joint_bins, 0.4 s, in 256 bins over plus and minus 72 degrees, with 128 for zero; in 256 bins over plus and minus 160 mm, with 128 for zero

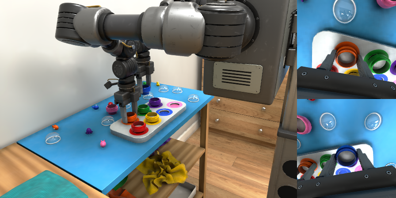R joints 101 8 -115 94 -66 10 -4, 519 -74 97, 0 0 -100, 0 -100 0, 55. L joints 95 13 -115 105 -66 -2 0, 470 106 42, 0 0 -100, 0 -100 0, 55. Torso joints 702. Base. Camera -100 757 475, 54 -75 -39, -82 -56 -6

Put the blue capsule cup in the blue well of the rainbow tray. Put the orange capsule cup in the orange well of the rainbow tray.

128 128 128 128 128 128 128 117 128 128 128 128 128 128 128 159 128 128 128 128
